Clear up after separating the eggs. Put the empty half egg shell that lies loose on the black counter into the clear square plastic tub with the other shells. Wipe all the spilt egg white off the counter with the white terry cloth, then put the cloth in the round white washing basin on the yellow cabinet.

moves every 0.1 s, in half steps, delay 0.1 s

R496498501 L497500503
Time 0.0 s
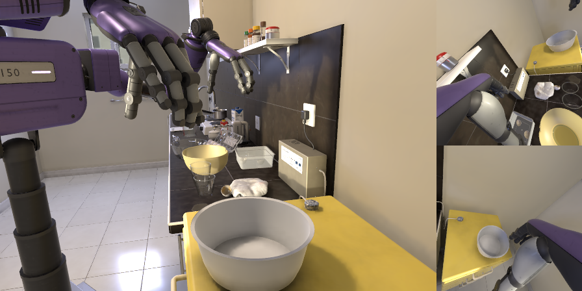C515 R467520403500600500582500442168t526482716i537682718m507683719r478684713l451681680e341472352 L509519589500600500418500557168t526518716i537318718m507317719r478316713l451319680e429530678

Li499500500m500503500
Li496500500m500534497r500518502l500504502
Li493500499m501576474r501572489l503539511
Li492500499m503591433r503601448l510593492
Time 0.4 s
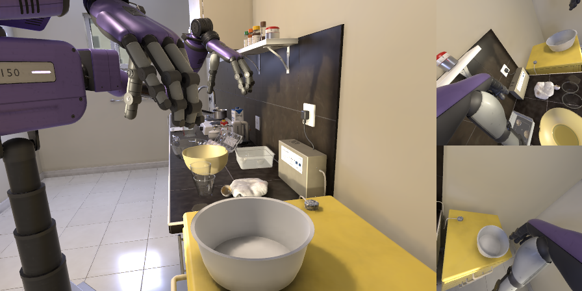C515 R467520403500600500581500442168t526482716i537682718m507683719r478684713l451681680e341472352 L509519589500600500418500558162t526518716i534318718m507343717r478331714l451324682e429530678

Lm503562427r504582408l512603443
Li497500500m503524452r504535428l508561421
Li499500500m501506483l502514442
Lm500501489l500499480
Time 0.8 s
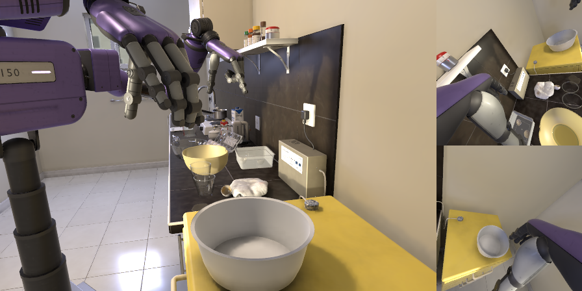C515 R467520403500600500581500442168t526482716i537682718m507683719r478684713l451681680e341472352 L509519589500600500418500557123t526519716i527317717m511423639r482431624l463435619e429530678

Lt500499500i500501500m500500492r500499492l501498491
L497508497500502500500t500491501i500506501l501498495
L495526489500508500500t500486502i500513501r500499495
L495550479500514500500t500485501
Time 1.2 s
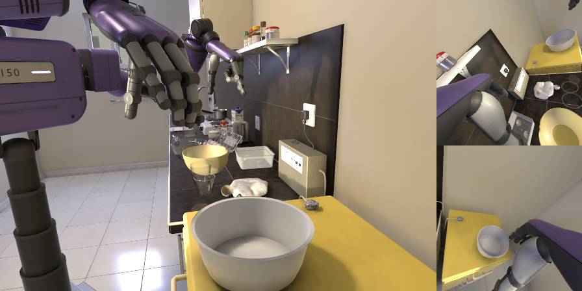C515 R467520403500600500581500442168t526482716i537682718m507683719r478684713l451681680e341472352 L509521588500600500419500559110t527512717i527329721m511424630r483430616l463432604e429530678

L494570468500518500500t500488500
L493580456498520500500t500490500i500507499
L493582448498522499500t499489500i499510500
L491578440498522499500t499488500i499510500
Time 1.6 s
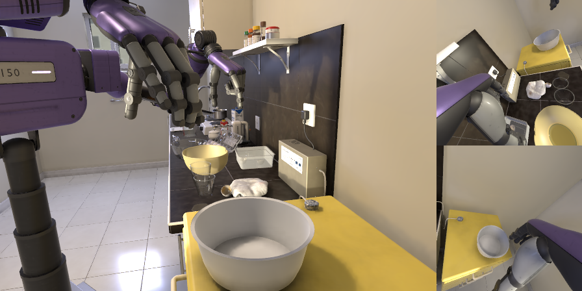C515 R467520403500600500581500442168t526482716i537682718m507683719r478684713l451681680e341472352 L509536580499600501428499570088t527496718i527340720m511424630r483430616l463432604e427538677

L490574435496522499500t500490500i500510500
L490568428496522499500t500490500i500509500e514480499
L489562424495522497500t500491500i500510500e518470499
L488554420493522498500t500491500i500510500
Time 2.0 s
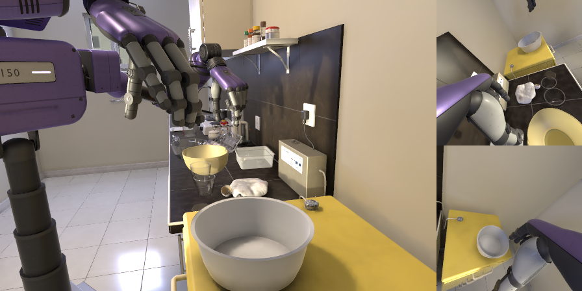C515 R467520403500600500581500442168t526482716i537682718m507683719r478684713l451681680e341472352 L508553564498600503442496581067t526482718i526353720m511424630r483430616l463432604e427538676

L487548417491522496500t500491500i500511500
L488538429491518496500t500491500i500512500e533470483
L489526449491512496500t500491500i500513500e525484485
L492518461486508495500t500491500i500514500e517498485
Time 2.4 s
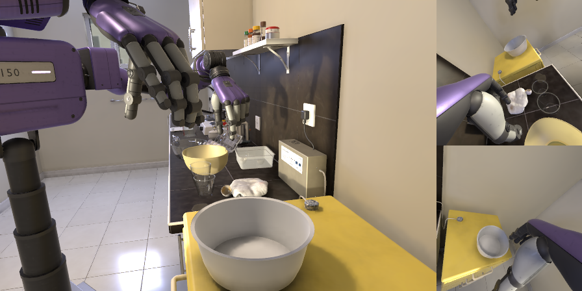C515 R467520403500600500581500442168t526482716i537682718m507683719r478684713l451681680e341472352 L506563547498600505456494590048t526470718i526368720m511424630r483430616l463432604e434526675

L494520468488508495500t500490500i500514500e516522480
L496522466491508496500t500490500i500514500e524546463
L496526451491510498500t500489500i500515500
L496528441493512498500t500487499i500508499
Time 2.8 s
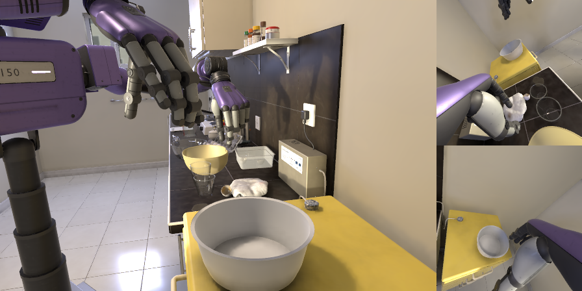C515 R467520403500600500581500442168t526482716i537682718m507683719r478684713l451681680e341472352 L505568539499600503463497593027t526458718i527386720m511424630r483430616l463432604e438525672

L494530435493514498500t500487500i500507499
L491534424493518498500t500500499i501504499m499500500
L490544418495522497500t501494498i502513497m499500497r500499497l500500498
L490556418495522497500t500496500i501500500m499500500r500499500l501500500
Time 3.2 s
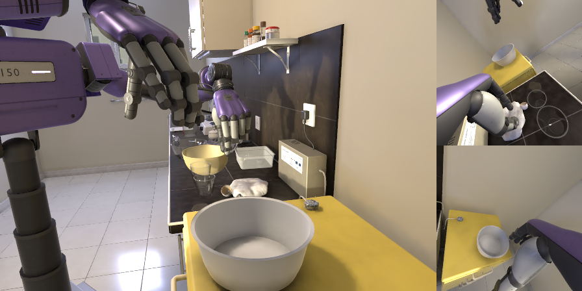C515 R467520403500600500581500442168t526482716i537682718m507683719r478684713l451681680e341472352 L504577523499600502476498597012t526448717i528395719m510424630r483430616l463431604e445538659

L490564428495522497500t500498501i500497501r500500501
L492572451495522497500t499499501l500500501
L495572470493520498500t500495499i500504499m500500499r500500499
L497558488493514498500t500499500i500498500m500500499r500501500
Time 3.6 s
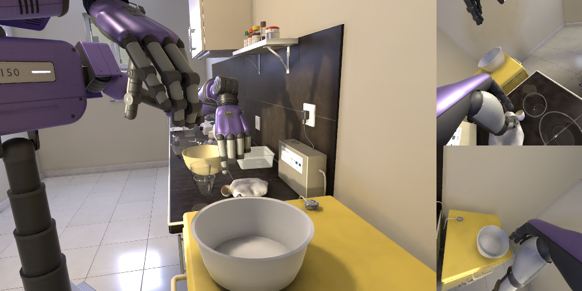C515 R467520403500600500581500442168t526482716i537682718m507683719r478684713l451681680e341472352 L503592509499600502494498600007t526443718i529397719m510424630r483429616l463432604e450551644

L498540499495508497500t500499501r500501500l501500500
L498516500t500501501m500500501r500500501
Lr500499500
hold
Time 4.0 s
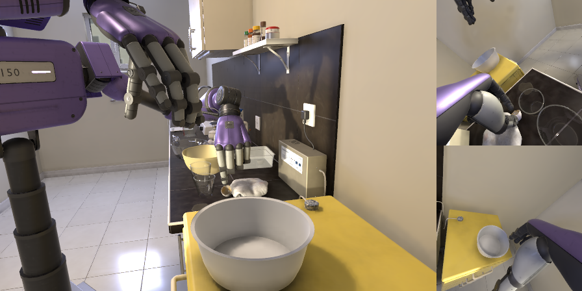C515 R467520403500600500582500442168t526482716i537682718m507683719r478684713l451681680e341472352 L503599508500600500500500600006t526442718i529395719m510423630r483430616l463432604e449555643

hold
hold
L499498502
L497496505
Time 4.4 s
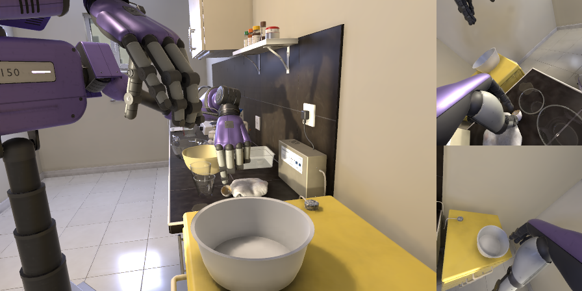C515 R467520403500600500581500442168t526482716i537682718m507683719r478684713l451681680e341472352 L503599508500600500499500600006t526442718i529395719m510423631r483430616l463431604e448555643

hold
hold
hold
L500516500m499500499
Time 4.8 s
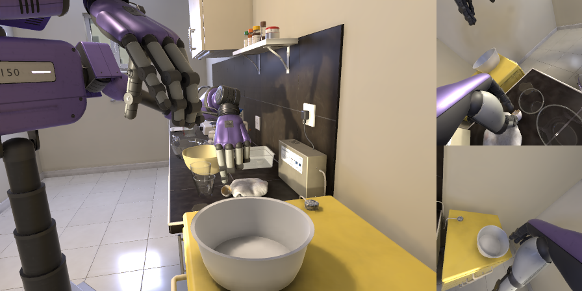C515 R467520403500600500581500442168t526482716i537682718m507683719r478684713l451681680e341472352 L503599508500600500499500600006t526442718i529395719m510423631r483430616l463431604e448555644

L504534501
L503540505
L503534512
L501528514500498500500m499501500
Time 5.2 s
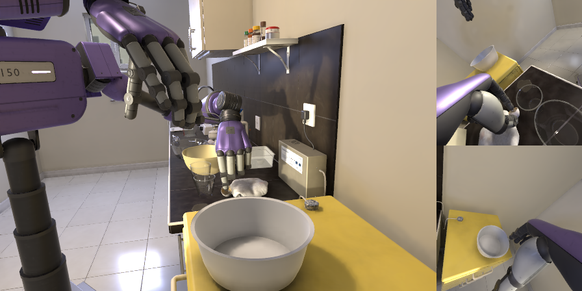C515 R467521403500600500581500442168t526482716i537682718m507683719r478684713l451681680e341472352 L504606508499600500499500600006t526441718i529395719m509423630r483429616l463431604e447557643

L499520513
L498512509i500500501
Li501499501
hold
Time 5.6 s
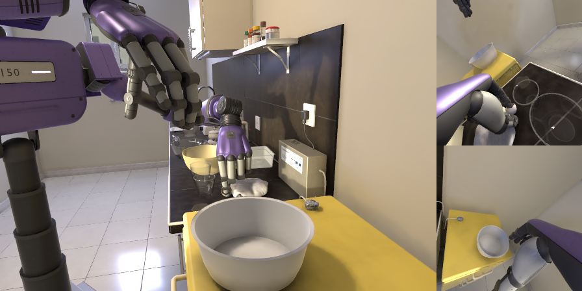C515 R467520403500600500581500442168t526482716i537682718m507683719r478684713l451681680e341472352 L504610510499600500499500600006t526441718i529395720m509424630r483429616l463431604e445558645

Lt500495500i500504500
Lt500494500i499505500
Lt500494500i499506500m501500500
Lt500495500i500506500
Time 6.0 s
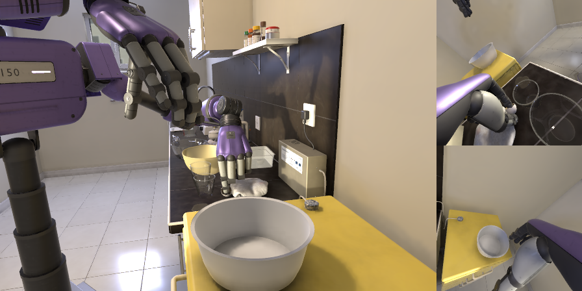C515 R467520403500600500581500442168t526482716i537682718m507683719r478684713l451681680e341472352 L504610510500600500499500600000t526437718i530399720m509424630r483429616l463431604e445558645

L499498502t500495500i500506500
Lt500495500i500507500
Lt500495499
Lt500497499i500504498m501500499r500500499
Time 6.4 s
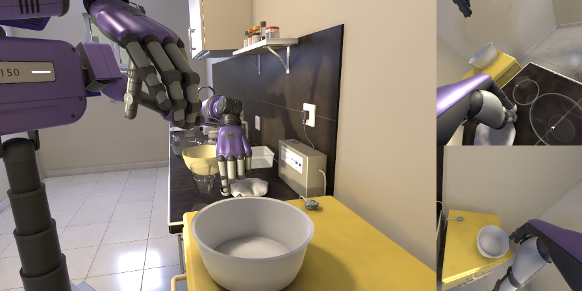C515 R467520403500600500581500442168t526482716i537682718m507683719r478684713l451681680e341472352 L504610510500600500499500600000t526432718i529405721m510424630r483429616l463431604e445558645

Lt500494498i500507497m501500496r500500496l500500497
Lt501491497i501509496m501501494r500500495l501500495
Lm501500494r500500495l501499495
Lt501491497i502510496m501500494r500500495l501499496
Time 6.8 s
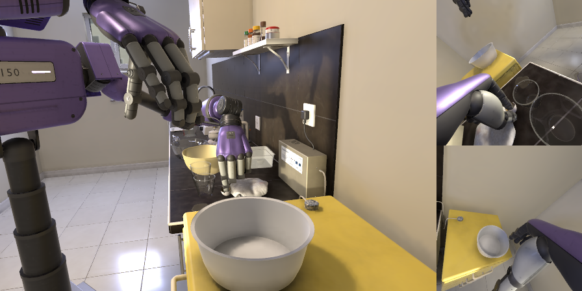C515 R467520403500600500581500442168t526482716i537682718m507683719r478684713l451681680e341472352 L504610510500600500499500600000t526430718i529406720m511424625r483430611l463431600e445558645

Li502511497m500500494r500499495l501499496
L499496502m500500495r500499495l501499496
L499488502m500500495r499499495l500499496
L499478502m500500495r499499495l500499496
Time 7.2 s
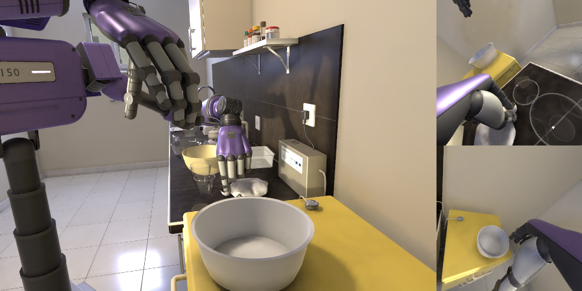C515 R467520403500600500581500442168t526482716i537682718m507683719r478684713l451681680e341472352 L504610510499600500499500600000t526430717i529407720m511424618r483429605l463430595e445558645

L499468502m500500495r499499495l500499496
L498458500m500499496r500498496l500499497
L498436500
L499414504m500498498r499497498l500499499
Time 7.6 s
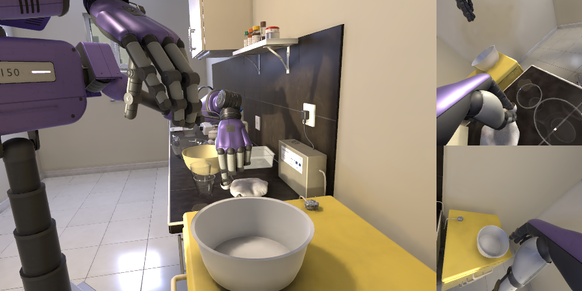C515 R467520403500600500581500442168t526482716i537682718m507683719r478684713l451681680e341472352 L504602510500600500499500600000t526431717i529407720m511423612r483428599l462428590e447555645

L504402517500496500500
L509408535500490500500
L518436564500480502500
L526468588500472502500
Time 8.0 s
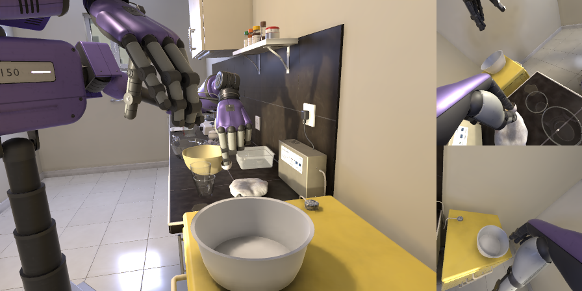C515 R467520403500600500582500442168t526482716i537682718m507683719r478684713l451681680e341472352 L506582515501600500493500600000t526431717i529407720m511421610r482426598l461427589e450548647

L530492594500470502500
L529504592500472502500
L525508584503476503500e478478536
L519508578503478503500e483488523
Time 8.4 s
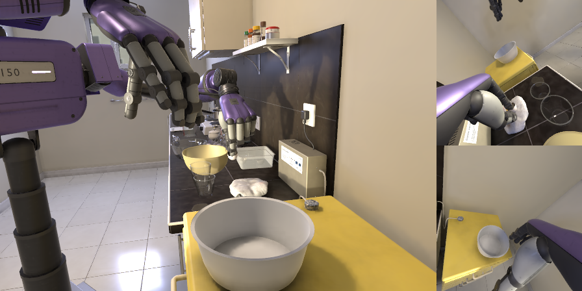C515 R467520403500600500582500442168t526482716i537682718m507683719r478684713l451681680e341472352 L512580533501600499472501596000t526431717i529407720m511421610r482426598l461427589e442535665

L516510572504480501500e486490518
L514508571504480501500e487496514
L510506564504482501500e492520500
L510508555504486501500e499542486
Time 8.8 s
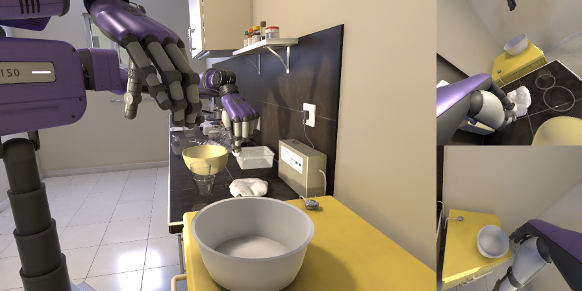C515 R467520403500600500582500442168t526482716i537682718m507683719r478684713l451681680e341472352 L517580546500600498458502591000t526431717i529407720m511421610r482426598l461427589e433526676

L508510549507486502500e504542483
L518492545504484499500e507536480
L521488559504480499500e504534483
L522498573504476501500e500520490
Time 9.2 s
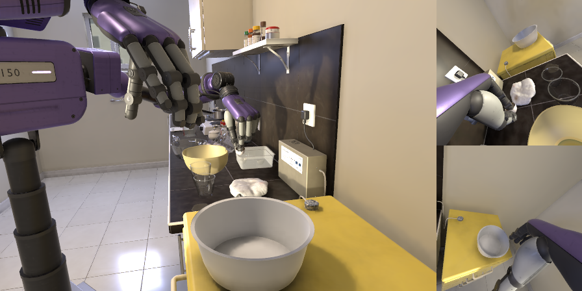C515 R467521403500600500582500442168t526482716i537682718m507683719r478684713l451681680e341472352 L521582558501600498446503584000t526431717i529407720m511421610r482426598l461427589e425540677

L525508582505474503500e498506499
L530508587507472502500e500496502
L529508592507470502500e503492503
L529504592507468502500
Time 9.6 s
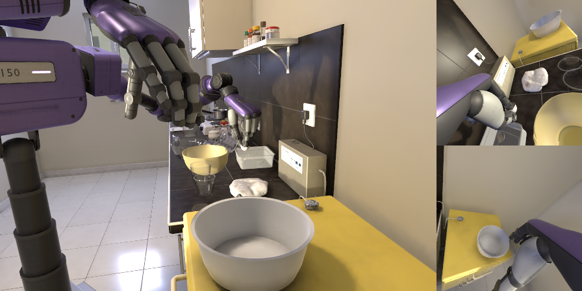C515 R467521403500600500582500442168t526482716i537682718m507683719r478684713l451681680e341472352 L527583578501600497428502570000t526431717i529407720m511421610r482426598l461427589e416551678

L530504594507468502500
L532504595507470502500
L532506593507470502500
L530506587506470500500
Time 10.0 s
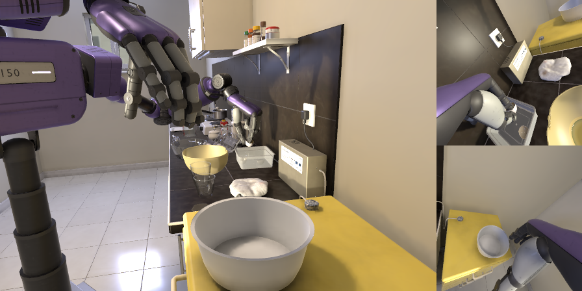C515 R467520403500600500582500442168t526482716i537682718m507683719r478684713l451681680e341472352 L534584599500600498414501550000t526431717i529407720m511421610r482426598l461427589e409556679

L522504571506476500500
L513502552506484500500
L507500529506492499500
L502500510504496499500
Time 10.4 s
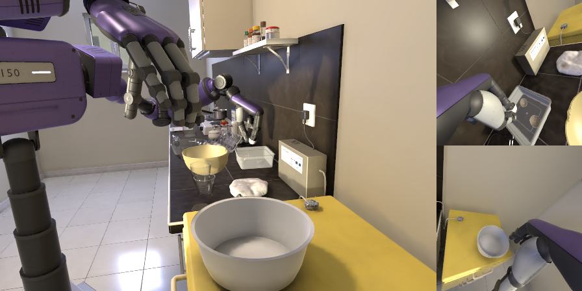C515 R467520403500600500581500442168t526482716i537682718m507683719r478684713l451681680e341472352 L539585614500600499407500536000t526431717i529407720m511421610r482426598l461427589e406558679

hold
hold
hold
hold
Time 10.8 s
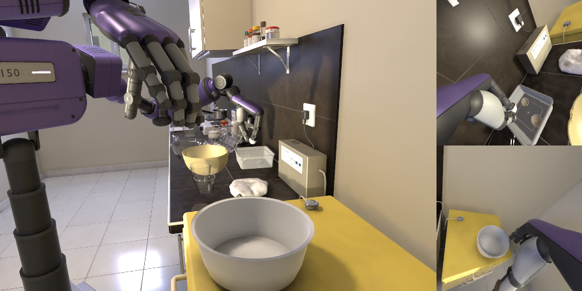C515 R467520403500600500581500442168t526482716i537682718m507683719r478684713l451681680e341472352 L539585614500600500406500535000t526431717i529407720m511421610r482426598l461427589e407557679

hold
L496500499
hold
hold
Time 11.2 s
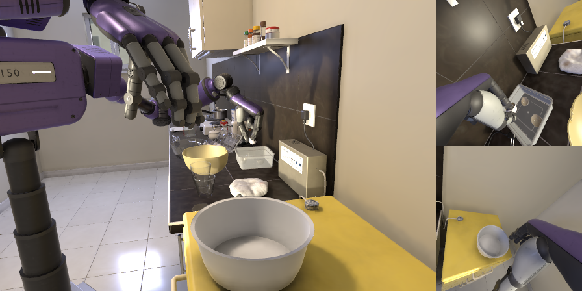C515 R467520403500600500581500442168t526482716i537682718m507683719r478684713l451681680e341472352 L539586614500600500406500535000t526431717i529407720m511421610r482426598l461427589e407557679

hold
L498514500
L500534500
L498554500
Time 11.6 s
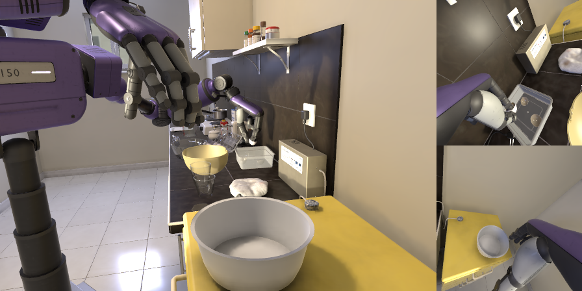C515 R467520403500600500581500442168t526482716i537682718m507683719r478684713l451681680e341472352 L539588614500600500406500535000t526431717i529407720m511421610r482426598l461427589e406558679

L498562500e503506495
L498558499
L496546499
L496536501
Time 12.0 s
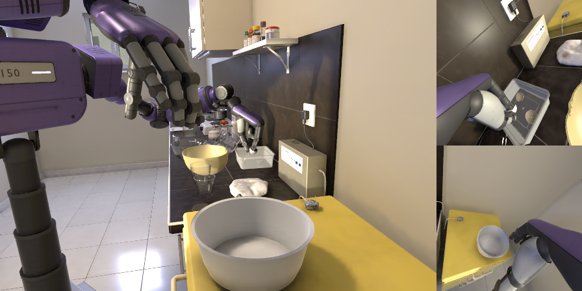C515 R467520403500600500581500442168t526482716i537682718m507683719r478684713l451681680e341472352 L539601614499600500406499535000t526431717i529407720m511421610r482426598l461427589e403561679

L498532500
L498530500
L496528501t500494498i501508497
L496514501t500498499i500503499
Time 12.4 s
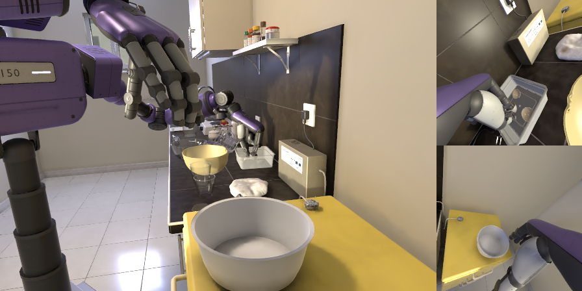C515 R467520403500600500581500442168t526482716i537682718m507683719r478684713l451681680e341472352 L540608614499600500406499535000t526431717i529407720m511421610r482426598l461427589e401564678

Lt500501500i500499500l500500501
Lt500502500i500498500l500500501
Lt500503500i500496500l501500500
Lt500504500i499496500l501500500
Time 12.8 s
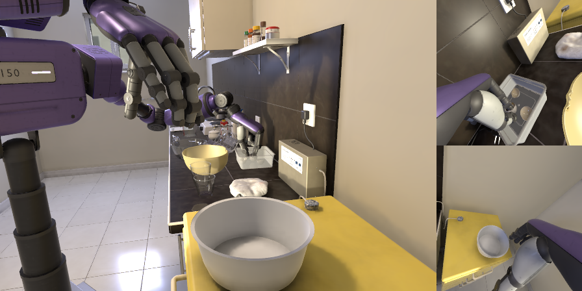C515 R467520403500600500581500442168t526482716i537682718m507683719r478684713l451681680e341472352 L539609614500600500406500535000t526433718i529405720m511421610r482426598l461427590e400565678

Lt500510500i498488500m500504506r500501503l502503504
Lt501507500m500505508r501503511l501502504
Li499493500m500499509r501504511l501503509
Lt500501500m500500507r500501504l501501505
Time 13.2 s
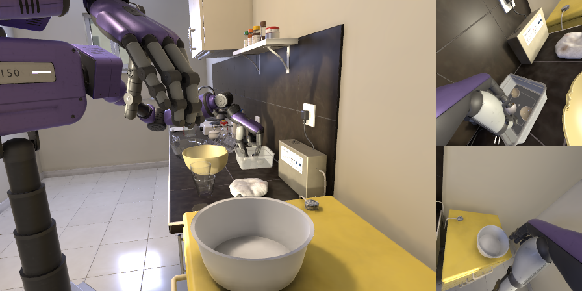C515 R467520403500600500581500442168t526482716i537682718m507683719r478684713l451681680e341472352 L539609614500600500406500535006t526442718i527395720m512426617r483428606l462429594e400565678

Lm499500505r500502505l500500503
Li501500500m499500504r500500504l500500503
Lm499500504r500500504
Lm499500504r500500503l501500503
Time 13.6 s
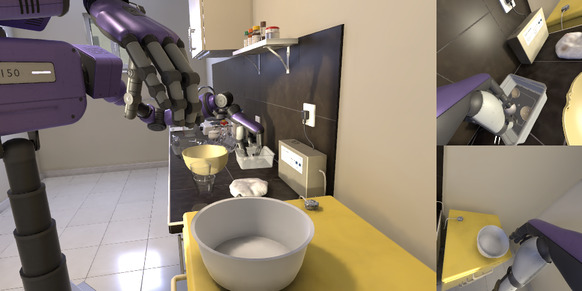C515 R467520403500600500581500442168t526482716i537682718m507683719r478684713l451681680e341472352 L539609614500600500406500535007t526442718i528393720m511425624r483430612l462431600e400565678

Lm499500504r499500503l501500503
L498496500m499499503
L503482497m499499503l501501502
L507462496
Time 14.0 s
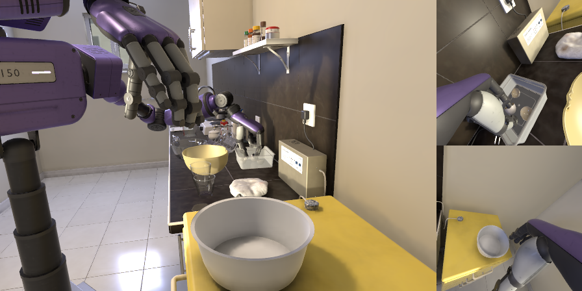C515 R467520403500600500581500442168t526482716i537682718m507683719r478684713l451681680e341472352 L540609614500600500406500535008t526442718i528393720m510424629r482430616l462431603e400565678

L507436496i500501499
L503416497i501501499m499500500
L500402494500502500500i501500500
L496400484500506500500m498500500
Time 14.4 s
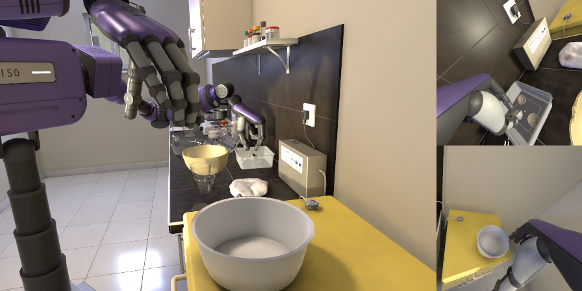C515 R467520403500600500581500442168t526482716i537682718m507683719r478684713l451681680e341472352 L542594613501600500406501535007t526442718i530395719m509424630r482430616l463431604e405561678

L491418455500512502500i501499500e565434502
L487442425500520502500i501499500e568430499
L484476403500526502500i501499500m499500500
L482498395498528500500i501498501m499500499
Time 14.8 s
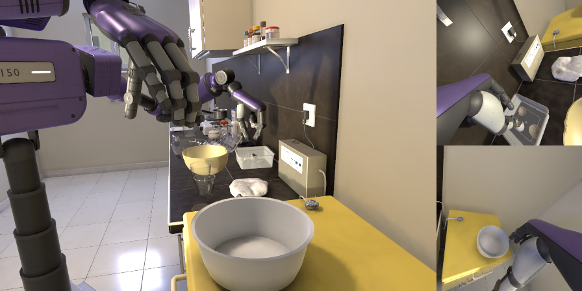C515 R467520403500600500581500442168t526482716i537682718m507683719r478684713l451681680e341472352 L540578601500600501411500545007t526442718i531395719m508424631r482430616l463431604e413552679

L480510396498528500500m498500499
L480510396496528499500i501499500
L479508398493526498500
L480506402491524496500i501499500m499501500
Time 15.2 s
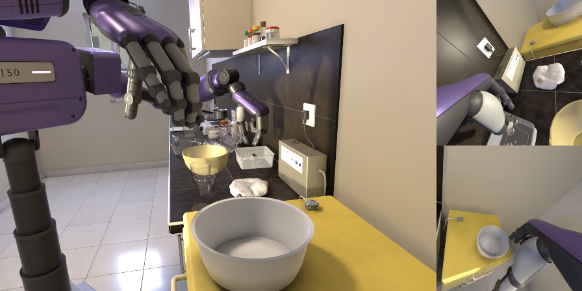C515 R467520403500600500581500442168t526482716i537682718m507683719r478684713l451681680e341472352 L536581578498600504423496563007t526442718i533395719m506423630r482430616l463431604e424541678

L481506418491522496500m499501500
L484506436491518496500m498501500e534484479
L486504446489514497500i500498500m498500499e529500476
L488504445489514497500i501498500e529518468
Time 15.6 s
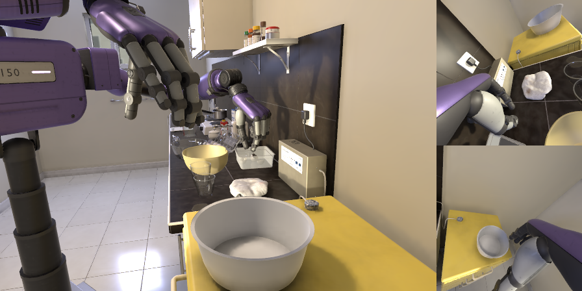C515 R467520403500600500581500442168t526482716i537682718m507683719r478684713l451681680e341472352 L534582560498600505434495575007t526442718i534395719m505424631r482430616l463431604e433531674

L489506439491516496500m498500499e533548450
L487506433491516496500i501498501e536566437
L486506429493518498500i501498501m498501500e538568431
L484506421493520498500e545568417
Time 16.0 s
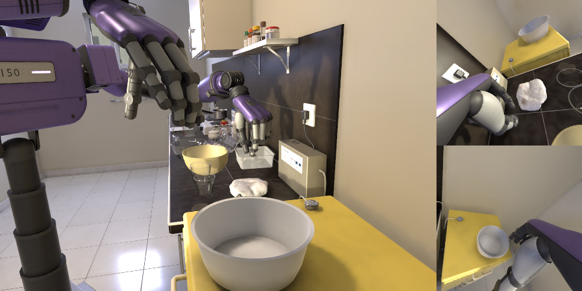C515 R467521403500600500581500442168t526482716i537682718m507683719r478684713l451681680e341472352 L532584546499600502443497582007t526442718i536395719m503423631r482430616l463431604e439535668

L484506411493522498500
L482508405495524497500m499500499
L484508405495524497500
L484506419495520497500
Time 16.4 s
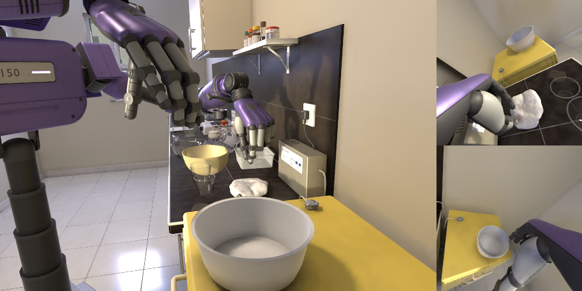C515 R467520403500600500581500442168t526482716i537682718m507683719r478684713l451681680e341472352 L529586527499600502459498591007t526442718i537395720m503423631r482430616l463432604e447545653

L488504443495514497500
L493500471
L494498491
hold
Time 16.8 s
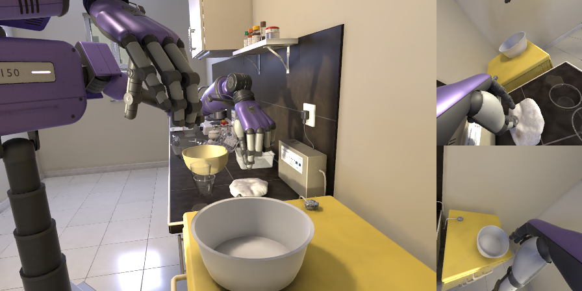C515 R467520403500600500581500442168t526482716i537682718m507683719r478684713l451681680e341472352 L528587516500600502467498594007t526442718i537395720m503423630r482430616l463432604e452550641

hold
hold
L498500500498500500500
Lt500501501i502497501m497501500
